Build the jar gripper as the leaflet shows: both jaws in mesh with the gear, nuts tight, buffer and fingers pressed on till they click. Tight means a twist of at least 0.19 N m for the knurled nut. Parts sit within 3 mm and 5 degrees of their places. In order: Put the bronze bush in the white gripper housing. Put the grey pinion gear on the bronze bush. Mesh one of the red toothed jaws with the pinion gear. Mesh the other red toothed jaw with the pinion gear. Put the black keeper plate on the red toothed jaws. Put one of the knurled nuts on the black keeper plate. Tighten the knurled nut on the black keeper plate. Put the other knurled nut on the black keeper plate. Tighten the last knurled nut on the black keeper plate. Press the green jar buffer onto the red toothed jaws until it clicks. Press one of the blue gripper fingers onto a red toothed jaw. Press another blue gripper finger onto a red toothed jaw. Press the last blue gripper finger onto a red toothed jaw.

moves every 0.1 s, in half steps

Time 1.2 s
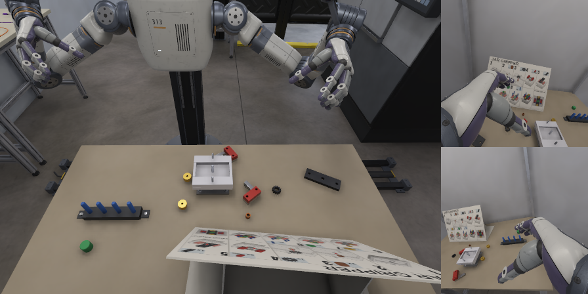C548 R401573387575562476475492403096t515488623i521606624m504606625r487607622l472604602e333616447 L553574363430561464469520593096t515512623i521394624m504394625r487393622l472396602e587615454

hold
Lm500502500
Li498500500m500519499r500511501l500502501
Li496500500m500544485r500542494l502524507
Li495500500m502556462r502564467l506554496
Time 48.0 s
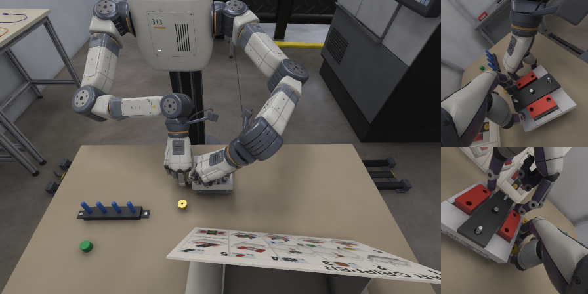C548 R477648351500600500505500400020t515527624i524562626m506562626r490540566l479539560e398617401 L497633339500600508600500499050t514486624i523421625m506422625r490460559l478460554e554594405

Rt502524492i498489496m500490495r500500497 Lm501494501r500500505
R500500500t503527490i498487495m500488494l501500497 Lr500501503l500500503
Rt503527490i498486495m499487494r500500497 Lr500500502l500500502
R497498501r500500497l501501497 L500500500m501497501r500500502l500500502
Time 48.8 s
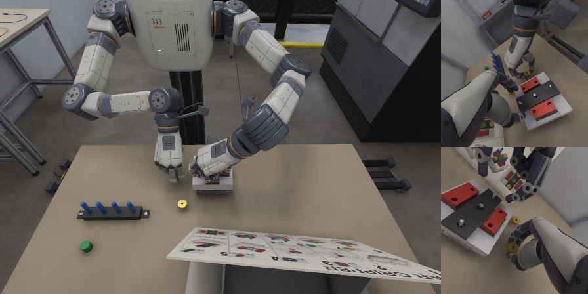C548 R471643351500600500508500400017t515530624i524562625m505561625r490540559l479540554e392614400 L498625339500599511600499503050t515484624i523422625m507418626r490460566l478461559e556590404

R518406510500456500500l500501498 L560418526527460504500
R546402517500446500500 L583434534528458505500
R574414526500442500500 L596454543526458508500m500501500
R588432531500442500500r500501499l500501499 L601468547525458510500e582492565
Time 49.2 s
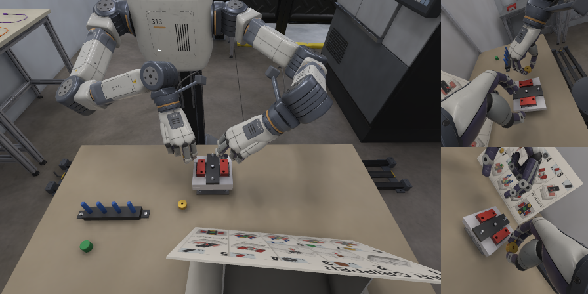C548 R479624354500600500543500410017t515530624i524562625m505561625r490541557l478541552e393606396 L513610347491596527595500532047t515484624i523422625m506422625r490460566l479461560e568586412

R594464532500440500500 L603480551525458512500
R590494532501442498500 L606488550525458512500
R560520522501456498500r500501499 L602502550524460514500
R529534510501472498500 L595512545522462515500
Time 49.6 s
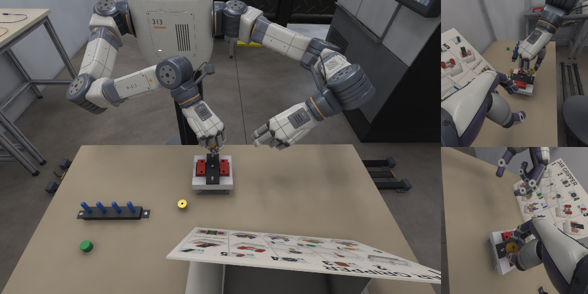C548 R497622361500600500575501434017t515530624i524562625m505561625r490542556l478542551e403603395 L536608359470587539579500561047t515484624i523422625m506422625r490460566l479461560e583587428

R506530502500486500500 L575520536517468514500
R500514500 L551520525512476511500
L527514514507486507500
hold
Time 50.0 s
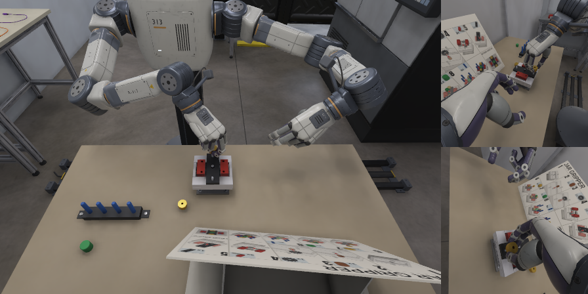C548 R497624361500600500578500437017t515530624i524562625m505561625r490543556l478542551e403605395 L545611363458582540569500573047t515484624i523422625m506422625r490460566l479461560e590588439

L500500500500500500500
hold
hold
R500504500
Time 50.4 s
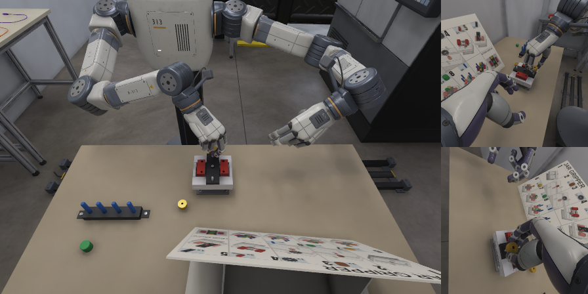C548 R497625361500600500578500437017t515530624i524562625m505561625r490543556l478542551e403605395 L545611363458582540569500573047t515484624i523422625m506422625r490460566l479461560e590588440

R500510500e494502501
R499514502e494502501
R499514502e494504501
hold
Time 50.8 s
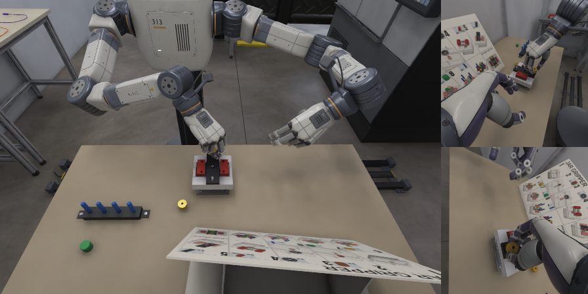C548 R497627361500600500578500437017t515530624i524562625m505561625r490543556l478542551e402605395 L545611363459582540569500572047t515484624i523422625m506422625r490460566l479461560e590588439

R500504500
L500500500
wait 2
R500502500
R500504500i497485495m501487495
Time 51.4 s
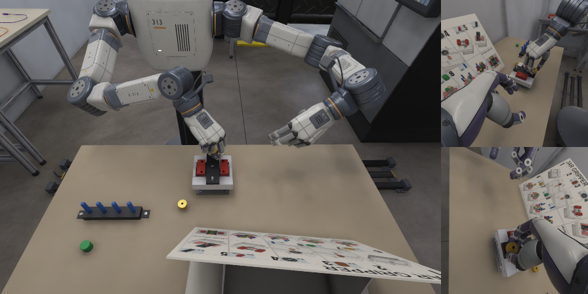C548 R497628361500600500578500437017t515530624i524562625m505561625r490543556l478542551e402606396 L545611363458582540569500572047t515484624i523422625m506422625r490460566l479461560e590588439

R500506500
R500506500500508500500
R499504502500546500500
R499502502500588500500
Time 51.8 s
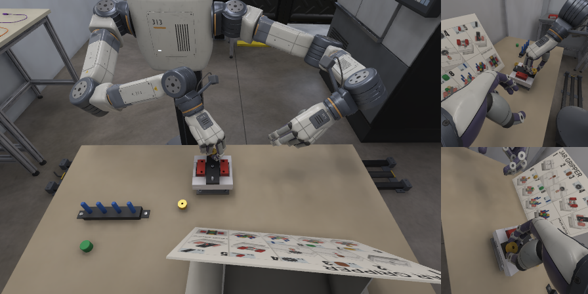C548 R497628361500600500563500423017t515530624i524562625m507562626r490543556l478542551e403606396 L545611363459582540569500572047t515484624i523422625m506422625r490460566l479461560e590588439

R501502503500612500500e560488500
R501502503500610500500t503520494i498488496m499490496e563452489
R501502503499564502500t501507499i499496499m500496499e533438484
R499500502499506502500t501499500i500501500m500501500e494450484
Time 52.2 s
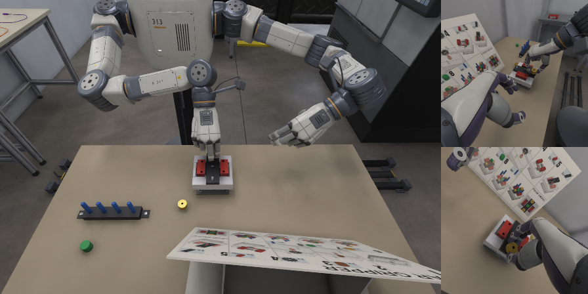C548 R497628361500600499511499401018t514529624i524562626m507563626r490543556l478542551e413599394 L545611363458582540569500572047t515484624i523422625m506422625r490460566l479461560e590588439

R499500502502448501500t501497500i500504500m500503500e452476489
R500502500502410501500t501495500i500505500m500505500
R500500500500392500500t500494500i499507500m500507500r500500503l500499501
R500500500501390498500t500497500m500505499r500499504l501498505
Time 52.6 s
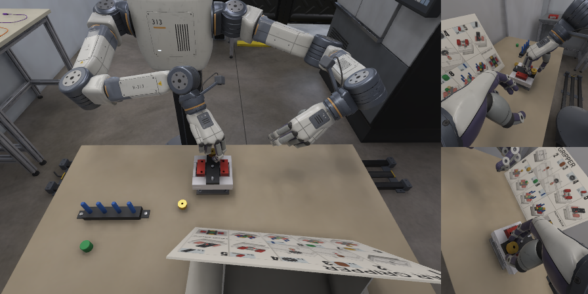C548 R497629361499600500567501425030t515524624i524569626m507569626r490542557l478541552e402597393 L545611363459582540569500572047t515484624i523422625m506422625r490460566l479461560e590588439

R500498500501396498500i499502499m500502499r500498507l500499504e459476496
R501498498499402497500t500501501i500499500r500499504l500499503e474454492
R499496497499406497500i500499500m500499500r499500503l500500502
R499498497501408498500t500501500r500500502
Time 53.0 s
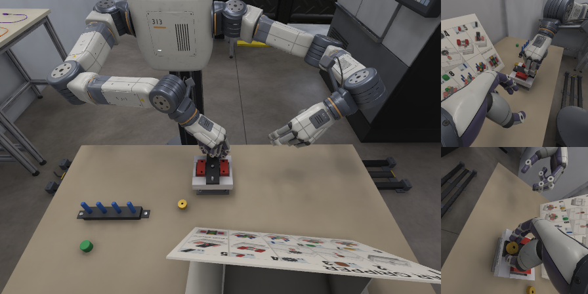C548 R497629361499600500599501485031t515524625i524569625m507570625r490541563l478540556e397591392 L545611363459582540569500572047t515484624i523422625m506422625r490460566l479461560e590588439

R501498498501404498500t500506500i500495500m500496500r500499504l501499504
R501498498501396498500t500506500m500495500r500499503
R502500501501404498500i500495500e581478502
R502498501499440497500t500505500i500494500m500495500
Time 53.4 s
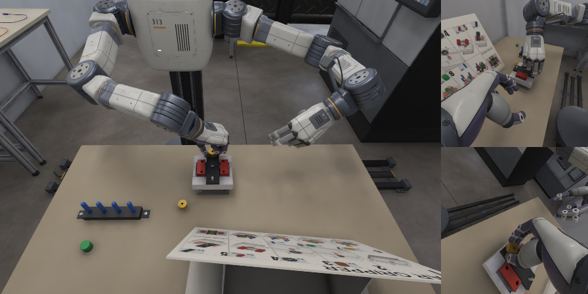C548 R497629361500600501587499549022t515528625i524564626m507565625r490540566l479539560e411591392 L545611363459582540569500572047t515484624i523422625m506422625r490460566l479461560e590588439

R500498500t500501499i500494500m500495500
Ri500499500m500495500
Rt501511497i499496498m500498498r500500499l500500499
Rt502523494i498492497m499493497r500500497l500501498
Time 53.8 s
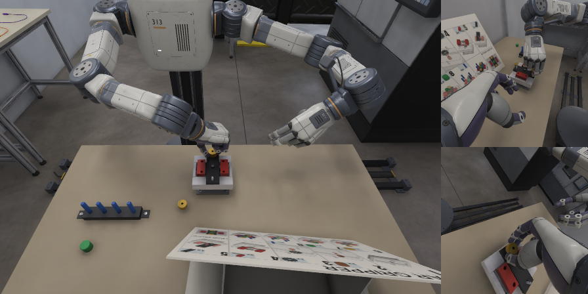C548 R497628361501600500585499552020t515528625i524562625m507563625r490540566l479539559e413590392 L545611363459582540569500572047t515484624i523422625m506422625r490460566l479461560e590588439

R499500497501530503500t503528491i498488496m499490495l501500497
R499500497501572503500t502523493i498490497m499491497r500500497l501501497
R500500500500596500500i498488496m500491496r500500497e413496497
R500500500499596497500t502523492m500490496r500500497l501500498
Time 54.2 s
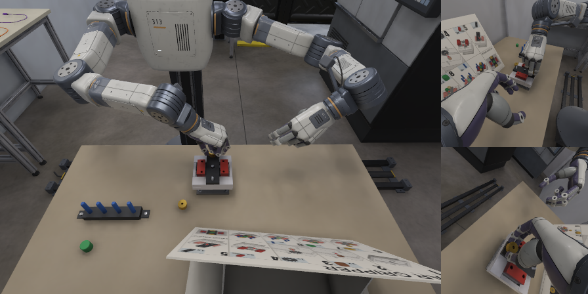C548 R497628361500600500600500506018t515530625i524562626m506563625r490540562l479540556e402590391 L545611363458582540569500572047t515484624i523422625m506422625r490460566l479461560e590588439

R501500498500592500500t502527489i498485494m500488494r500500497l500500498
R501500498500590500500t503529489m499487494r500500497l500500498e471484500
R501500498500592500500l500500498
R500500500500594500500i497486495r500501497l500501498
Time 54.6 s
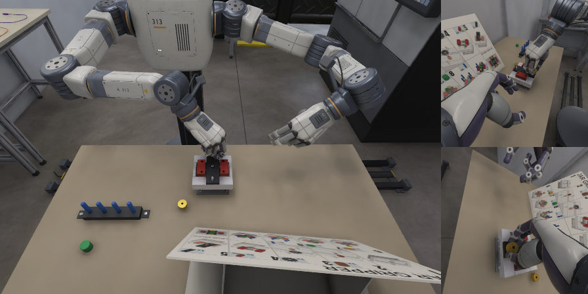C548 R497629361500600500588500452017t515530625i524562625m506563625r490540559l479540554e396586391 L545611363458582540569500572047t515484624i523422625m506422625r490460566l479461560e590588439

R501500498500600500500
R501500498500606500500
R499500497500612500500r500501499l500501499
R499500497500604500500t502521493i498490497m500491496
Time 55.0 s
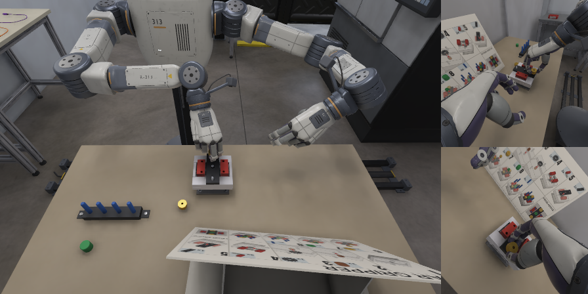C548 R497629361501600501524500403017t515530625i524562625m506563625r490541557l478541552e405585391 L545611363459582540569500572047t515484624i523422625m506422625r490460566l479461560e590588439

R498500499499558502500t500506498i500497499m500497499
R498500499499500502500t500499500i500501500m500501500r500499500l500499501e503494499
R498500499500442500500t500497500i500503500m500503500e455492496
R498500499502408501500t500495500i500506500m500506500r500499501
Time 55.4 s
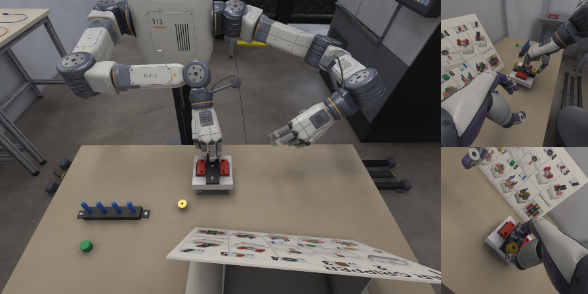C548 R497628361500600500524500403021t516528625i524564625m506564625r490541557l478540552e407584391 L545611363458582540569500572047t515484624i523422625m506422625r490460566l479461560e590588439

R498502499500392500500t499495500i500506500m500507500r500500502l501499504
R500502500501390498500i500504500m500503500r500501505e438498502
R500500500501396498500t500499499r500500505l500500502 Le502494501
R500496500499404497500t500501500l500500502
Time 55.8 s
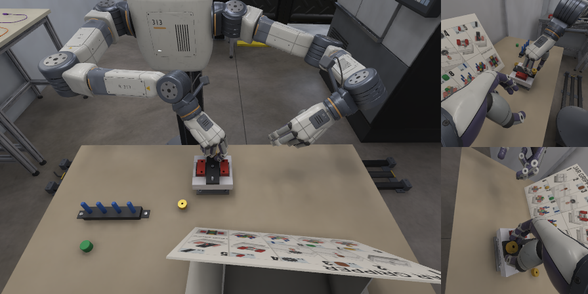C548 R497629361499600500587501451031t515524624i524569625m506569625r490541562l478540556e396584391 L545611363459582540569500572047t515484624i523422625m506422625r490460566l479461560e590588439

R502498501501406496500e502512501
R501500498501408498500m501500500r500500502
R502498497501408498500t500506500i500495500m501496501r500500503l501500503
R502502501501404498500t500506500
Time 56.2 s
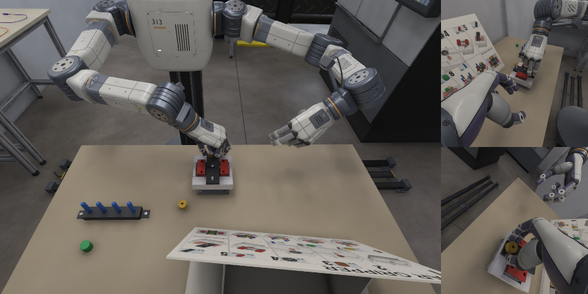C548 R497629360499600500600501506028t515525625i524568625m506568625r490540564l479539557e400587391 L545611363459582540569500572047t515484624i523422625m506422625r490460566l479461560e590587440

R502500501501402498500t500506500i500495500m500495500e584498504
R502500501501430498500t500505500i500494500m500494500l500500501
R502498501500470500500t500502499i500499499m500499499
Rt500513496i499496498m500496498r500500499l500500499
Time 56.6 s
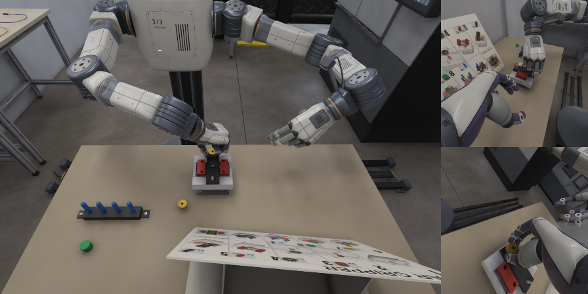C548 R497629361500600501585499552021t516528625i524563625m507564626r490540566l479539560e413587392 L545611363459582540569500572047t515484624i523422625m506422625r490460566l479461560e590587440

Rt501524492i498492497m499492496r500500497l500500497
Rt502531488i498487496m499487495
R503498499500518500500r500500497l501500497
R503500499499558502500i498487496r500500497l501501498
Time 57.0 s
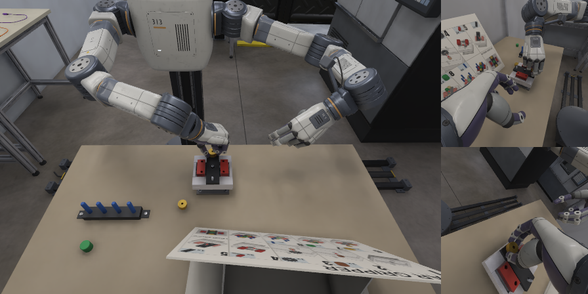C548 R497629361500600501590500544017t515530624i524562625m506563625r491540562l479539556e412587392 L545611363458582540569500572047t515484624i523422625m506422625r490460566l479461560e590587440

R501500498499588502500l501501498e413486497
R500498500498596499500r500500497l500500498
R501498498499594497500l500500498
R501500498499590497500m500487494r499500497l500500498
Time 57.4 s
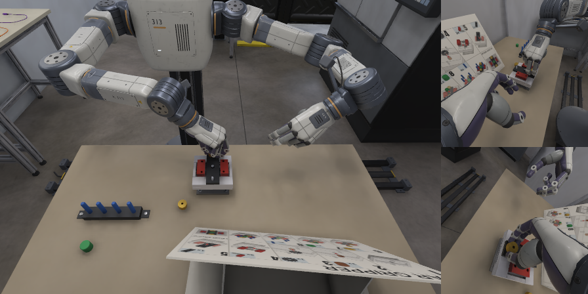C548 R497629361500600500598500480017t515531624i524562625m506563625r491540559l479540554e397583391 L545611363458582540569500572047t515484624i523422625m506422625r490460566l479461560e590588440

R501500498500586500500e484492502
R501500498500588500500r500501498l500501498e504510501
R501500498500594500500
R501500498500600500500
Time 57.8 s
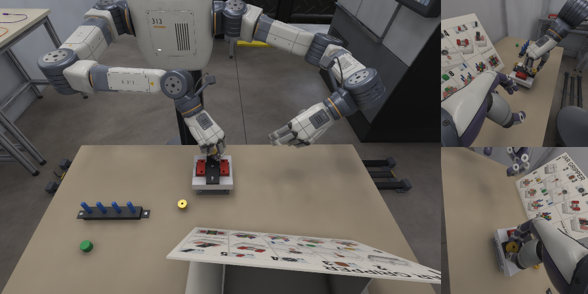C548 R497629361500600500567500426017t515531624i524562625m507563625r491541557l479541552e397582391 L545611363459582540569500572047t515484624i523422625m506422625r490460566l479461560e590587440

R501500498502606501500r499501499l500501499
R501500498502610501500e579488501
R501500498501612503500
R501500498499604502500t502522492i498491497m499491496r500501500
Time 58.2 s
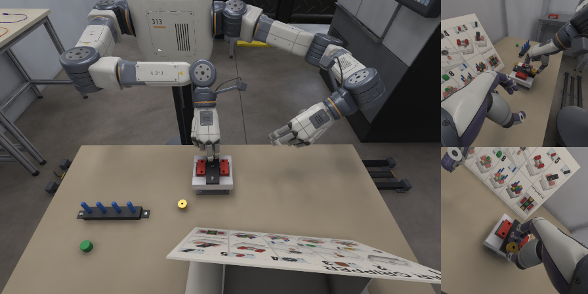C548 R497629361501600501507501400017t515530624i524562625m507563625r490542556l478542551e411580391 L545611363459582540569500572047t515484624i523422625m506422625r490460566l479461560e590587440

Rt501508498i499497499m500497499
R498500499501504503500t500499500i500501500m500501500r501500500
R497500498501450503500t501497500i500504500m501503500r500499500e461490493
R498500499502414501500t501496500i500505500m500505500
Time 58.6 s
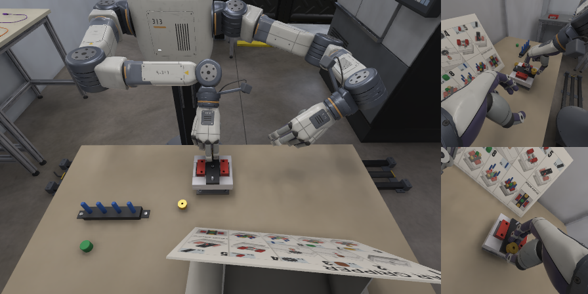C548 R498629361500600500503500400023t515527625i524564625m507565625r490541556l478542551e415580391 L545611363458582540569500572047t515484624i523422625m506422625r490460566l479461560e590587440

R497500501502398501500t500495499i500506500m500506500r500499504l500500503
R497502501500394500500i500503500m500503500r500499504l500498505e415504498
R500502500501394498500t500499500m500501500r500502505l501497505
R500500500501396498500r500500505l501498504e447504503
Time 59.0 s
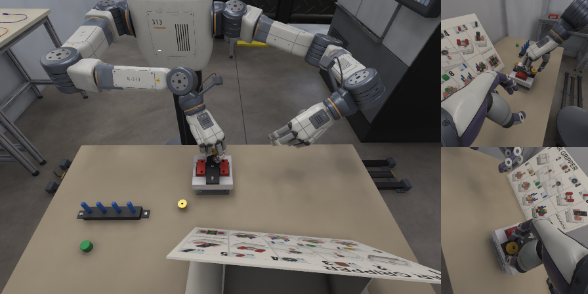C548 R497629361499600500570501428031t515523624i524569625m507570625r490541561l479539556e399581391 L545611363458582540569500572047t515484624i523422625m506422625r490460566l479461560e590588440

R500498500501402498500l500500503
R498500499501408498500r500498504l500500502
R500502500501412498500r500500502l500500502
R501500498501412498500r500500502
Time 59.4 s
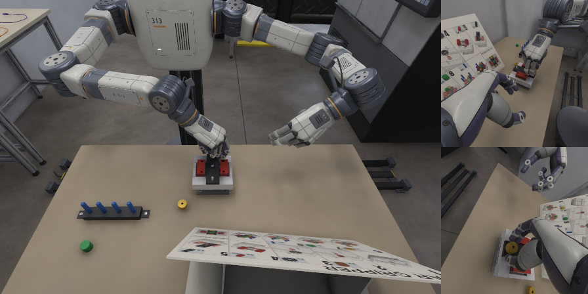C548 R497629361499600500599501484030t515524625i524569625m507569625r490540565l479539559e396584391 L545611363459582540569500572047t515484624i523422625m506422625r490460566l479461560e590587440

R501500498501410498500t500506500i500496500m500495500
R500500500501402498500
R502500501501404498500i500496500m500495500e585494502
R502500501499436497500t500505500i500496500m500495500
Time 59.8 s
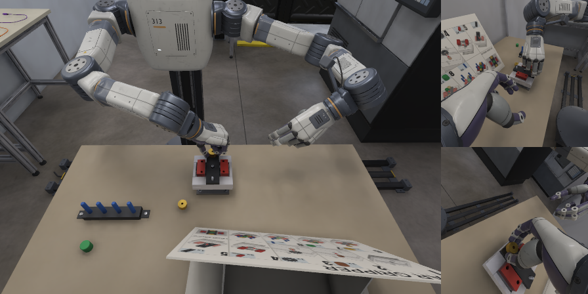C548 R497629361501600501588499547022t515528625i524565625m507564625r490540566l479539559e409587391 L545611363459582540569500572047t515484624i523422625m506422625r490460566l479461560e590587440

R500498500498472499500t500500499i500496500m500495500
Ri500496500m500497500
R500500500t500508498i499498499m499497498
Rt501520495i498494498m499492496r500500497l500500498
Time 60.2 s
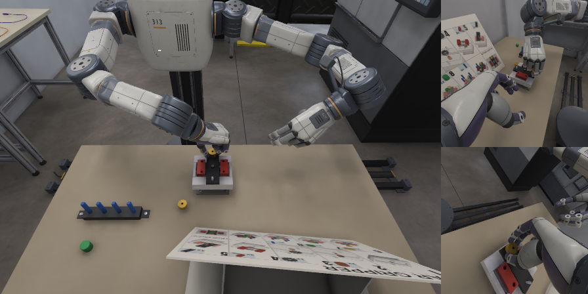C548 R497629361501600501585499552020t515527624i524562625m507563626r490540566l479539559e413586392 L545611363459582540569500572047t515484624i523422625m506422625r490460566l479461560e590587440

R498500499499524502500t502529490i498489496m499488494
R498500499499564502500t503530489i498487496m500487494l501500497
R500500500500590500500i498487495r500500497e413486497
R500500500501594498500l501501498
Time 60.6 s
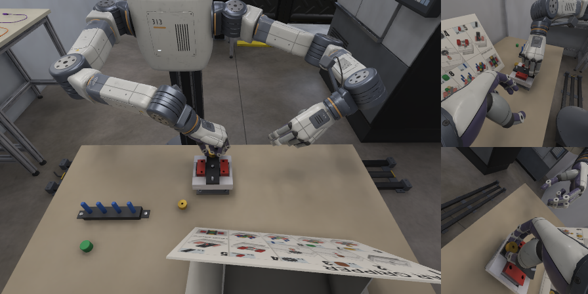C548 R497629361500600500600500510017t515531624i524563625m507562625r491540562l479539556e402585391 L545611363458582540569500572047t515484624i523422625m506422625r490460566l479461560e590587440

R500500500501592498500m499486494r500500497l501501498
R500500500500588500500r500500497l500500498
R500500500500586500500l500500498e487486501 Le500502500
R500500500500588500500r499500497l500500498e507506500
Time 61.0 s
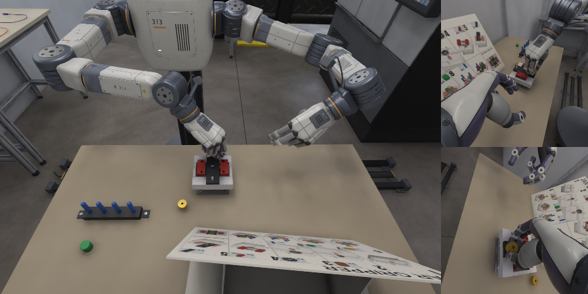C548 R497629361500600500587500451017t515531624i524562625m507562625r491540559l479540554e395579391 L545611363458582540569500573047t515484624i523422625m506422625r490460566l479461560e590588440

R500500500501592498500
R501500498500596500500t503528489r500501498l500501498
R501500498500602500500e560486497
R501500498500608500500
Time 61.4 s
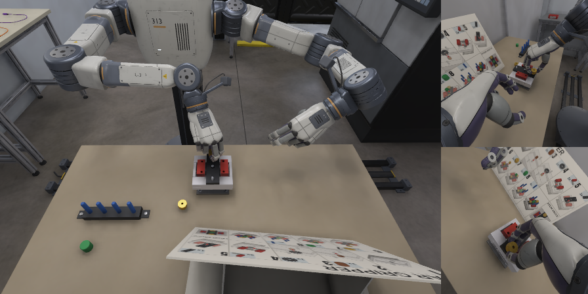C548 R497629361501600500536500407017t515531624i524562625m507562625r490541557l479541551e402579390 L545611363459582540569500572047t515484624i523422625m506422625r490460566l479461560e590587440

R501500498501612503500r499501499l500501499
R501500498501604503500t502522493i498490497m499490496e599500511
Rt501508498i499497499m500497499r500501500
R501500498500504500500t500499500i500501500m500501500r501499501l500499501
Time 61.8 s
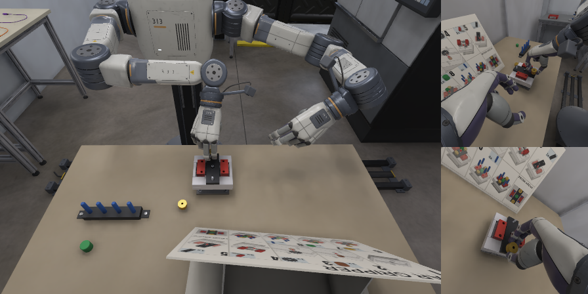C548 R497629361500600500482500402019t514529625i524563625m506563626r490542557l478542551e418578392 L545611363458582540569500572047t515484624i523422625m506422625r490460566l479461560e590587440

R498500499502450501500t501497500i500504500m501503500
R498500499502414501500t501496500i500505500m500505500e426496491
R498500499500398500500t500495499i500506500m500506499r500499502l500500502
R500500500501394498500i500503500r499500506l501499505
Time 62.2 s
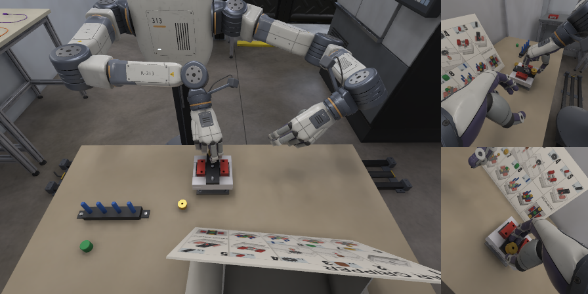C548 R497629361500600500539500408029t515525624i524568625m506568625r491540558l478541553e406578390 L545611363458582540569500572047t515484624i523422625m506422625r490460566l479461560e590587440

R499502502501394498500t500499500m500502500r499500505e430508501
R500500500501396498500r500499504l500500503e447502503
R498500499499404497500r500500502l500500502
R499498497499410497500r500500502l500500502
